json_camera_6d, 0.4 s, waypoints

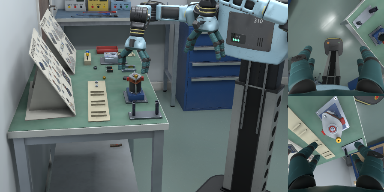R -45 -114 1538, -11 98 18, 93 17 -34, 89, tips 18 -53 131, 19 53 131, -19 52 131, -19 -52 131. L 222 -163 1356, -1 92 40, -80 -25 55, 112, tips 19 66 131, 19 -66 131, -19 -66 131, -19 66 131. Base. Camera 657, 2 -92 -40
{"right": {"position": [-0.045, -0.114, 1.538], "rotation": [0.363, -0.130, 0.923, 0.925, 0.170, -0.340], "gripper": 0.089, "thumb": [0.018, -0.053, 0.131], "index": [0.019, 0.053, 0.131], "middle": [-0.019, 0.052, 0.131], "ring": [-0.019, -0.052, 0.131]}, "left": {"position": [0.222, -0.163, 1.356], "rotation": [-0.603, 0.309, -0.736, -0.798, -0.250, 0.549], "gripper": 0.112, "thumb": [0.019, 0.066, 0.131], "index": [0.019, -0.066, 0.131], "middle": [-0.019, -0.066, 0.131], "ring": [-0.019, 0.066, 0.131]}, "base": [0.000, 0.000, 0.000]}

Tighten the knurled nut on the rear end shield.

{"right": {"position": [-0.046, -0.118, 1.542], "rotation": [-0.487, -0.107, 0.867, 0.866, -0.185, 0.464], "gripper": 0.047, "thumb": [0.018, -0.028, 0.113], "index": [0.019, 0.028, 0.113], "middle": [-0.019, 0.028, 0.112], "ring": [-0.019, -0.028, 0.112]}, "left": {"position": [0.222, -0.163, 1.356], "rotation": [-0.603, 0.309, -0.736, -0.798, -0.250, 0.549], "gripper": 0.112, "thumb": [0.019, 0.066, 0.131], "index": [0.019, -0.066, 0.131], "middle": [-0.019, -0.066, 0.131], "ring": [-0.019, 0.066, 0.131]}, "base": [0.000, 0.000, 0.000]}
